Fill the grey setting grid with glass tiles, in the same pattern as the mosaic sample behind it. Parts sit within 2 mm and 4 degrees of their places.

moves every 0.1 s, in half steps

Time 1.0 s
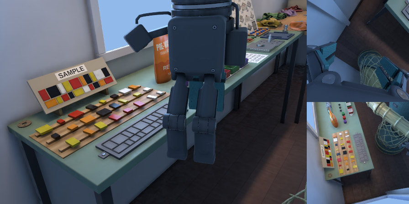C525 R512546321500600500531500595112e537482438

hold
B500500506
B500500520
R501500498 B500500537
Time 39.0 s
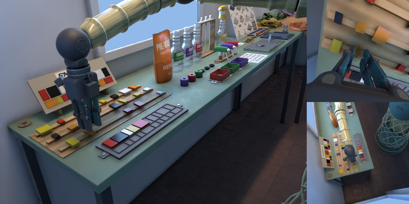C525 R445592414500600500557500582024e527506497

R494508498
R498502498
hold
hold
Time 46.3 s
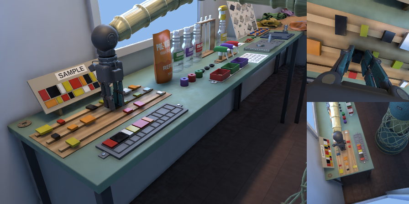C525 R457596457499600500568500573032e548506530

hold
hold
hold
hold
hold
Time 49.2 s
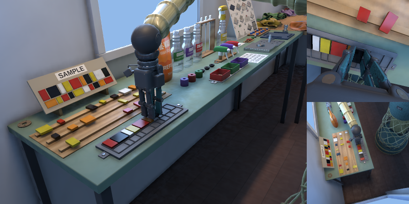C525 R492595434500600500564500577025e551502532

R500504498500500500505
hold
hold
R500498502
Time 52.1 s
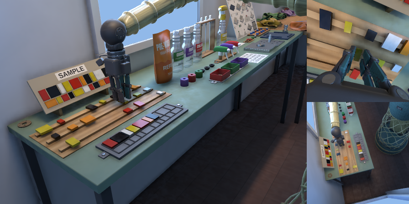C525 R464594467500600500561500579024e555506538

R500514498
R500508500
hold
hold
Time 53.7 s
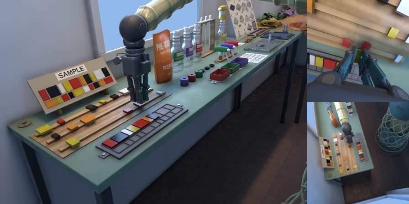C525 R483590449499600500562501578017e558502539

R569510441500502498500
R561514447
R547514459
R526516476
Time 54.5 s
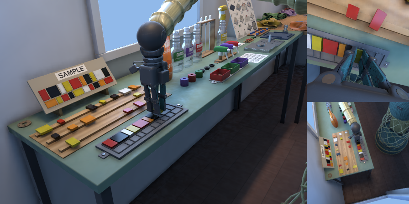C525 R496594439499600500564500577017e555502537

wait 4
R500502498
R500508498
R500510498
R500508500500500500510
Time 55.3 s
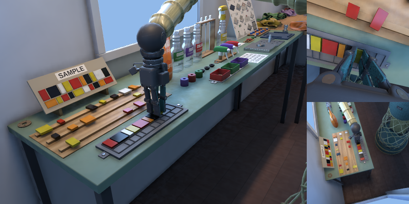C525 R495595438500600500564500577017e555502536

R502504500500500500505
hold
hold
R498498502
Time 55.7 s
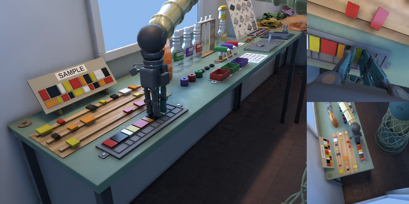C525 R496596438500600500564500577022e555503536

R494490510500502500500
R486480522500510500525
R471476544500534500500
R459478563500556500500
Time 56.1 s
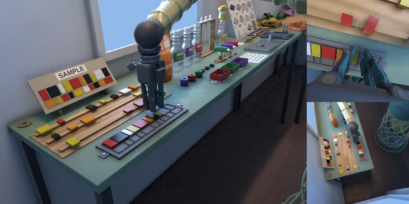C525 R492592444500600500572500569036e558501539

R453484573500566500500e528506526
R453488575500568500500e526508524
R453494575500568500500
R451494575500568500500
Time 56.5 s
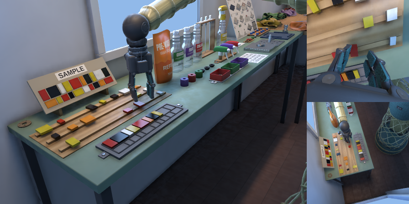C525 R482590460500600500597500526047e563502544

R451496575502568500500
R453498575502566500500
R453502575502566502500
R453504573502566502500
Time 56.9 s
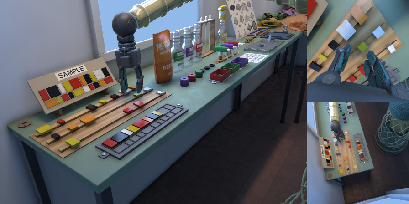C525 R472590477500600500597500475047e565502546

R457508567500566500500
R461510557500564500500e500512502
R473512540502546502500
R488512520502524502500
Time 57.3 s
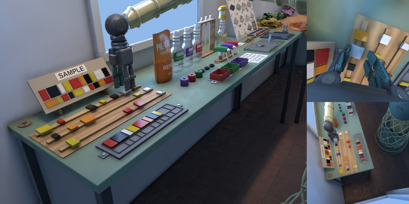C525 R464592490500600500576499435047e565504546

R496506506
hold
hold
R500498498500500500500
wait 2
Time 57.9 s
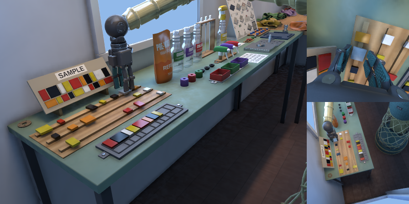C525 R463593491500600500574500432047e565504546

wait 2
R502506498
R504512498
R504514498
R502512498500498500489
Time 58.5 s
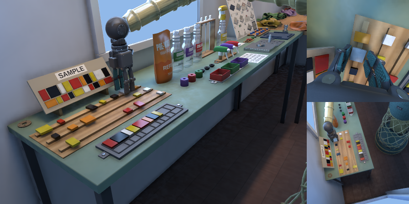C525 R463595491500600500574500432047e565505546

R502508498
hold
hold
R502498498
R506488492500498500500
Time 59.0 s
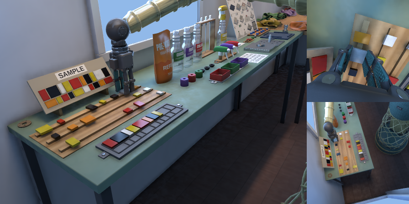C525 R464596491500600500574500433040e565505546

R516476480500488500500
R535470456502460500500
R553472435502434500500
R563480419500422500500
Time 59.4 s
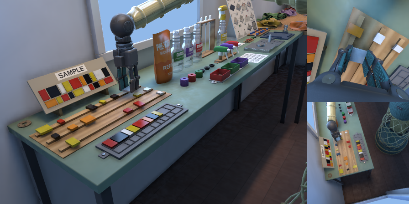C525 R471591482499600501590501456040e567502547

R569488415498420498500
R569494415498420498500e498500498
R569500415500418498500e494502496
R569506415500420500500e488504492
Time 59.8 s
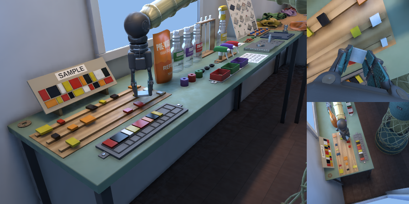C525 R485589464499600501599501516040e567501546

R569508415500420500500
R561510427500420498500
R549514439498424498500
R531516458498448498500
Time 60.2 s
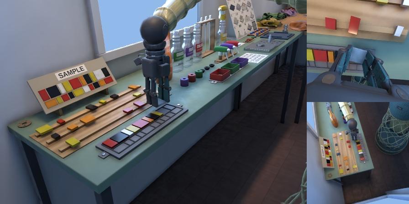C525 R498592447499600500573500569040e563501543

R516514478500474498500
R508506492500490500500
hold
R500498500
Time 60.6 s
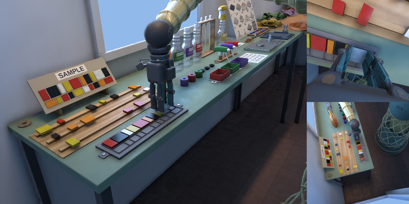C525 R501594445499600500564500577040e562502542

R498500498
hold
R500500500
hold
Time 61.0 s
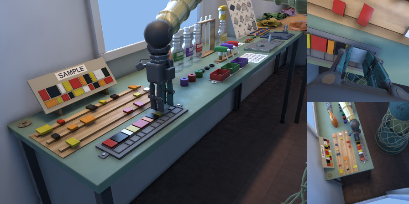C525 R501594445499600500564500577040e561502542

hold
hold
R502504498
R502508498
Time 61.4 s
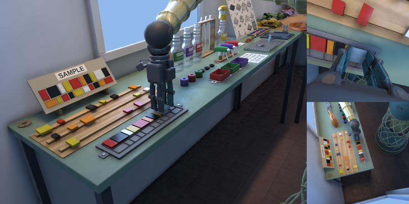C525 R501594445499600500564500577040e561502542

R502508498
R500506498500500500510
R500504498500500500505
hold
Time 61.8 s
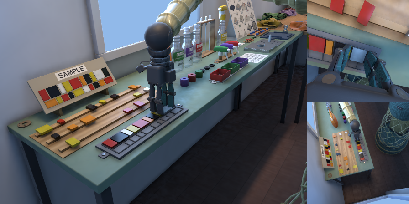C525 R501596444499600500564500577045e561502542

hold
R500498500
R490488502500498500500
R472480506500498500487
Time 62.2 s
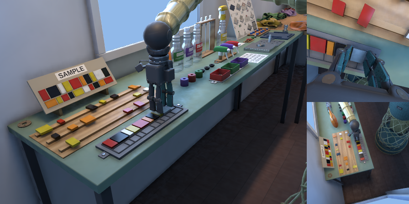C525 R499594445499600500563500578041e561502542

R444478509500498500500e490498492
R420480513500496500500e478500480
R408484517e472498474
R404488517500498500500e468504472
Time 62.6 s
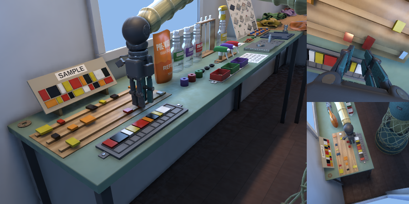C525 R482590448500600500562500579032e557501538

R404492517
R404494519500498502500
R404498519502496502500
R404500517
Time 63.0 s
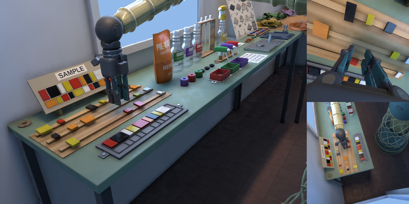C525 R461589452500600500560500580032e549503531

R404502517500498502500
R406504517500498502500
R416510517
R426512513502498502500
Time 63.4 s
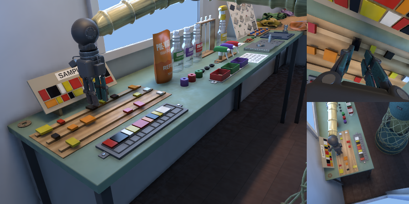C525 R441591457501600500559500581032e541505521

R450512507502496502500
R476512502
R492506502
R498502500
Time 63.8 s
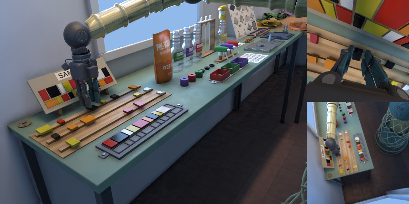C525 R436593457500600500558500582032e537508516

hold
hold
hold
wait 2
R500506500
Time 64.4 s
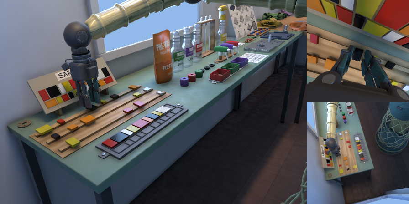C525 R436593457500600500558500582032e537508516

R500512498
R502516498
R502514500
R500508500
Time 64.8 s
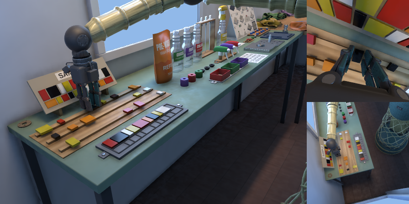C525 R436596457500600500558500582032e537509516

hold
hold
R500498498500500500489
hold
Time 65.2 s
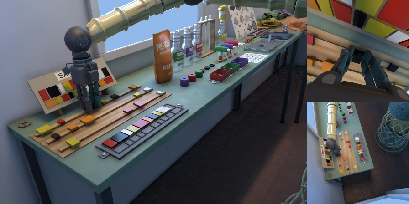C525 R436596457500600500558500582028e536509516

hold
hold
R504498500
R512488498500502500500
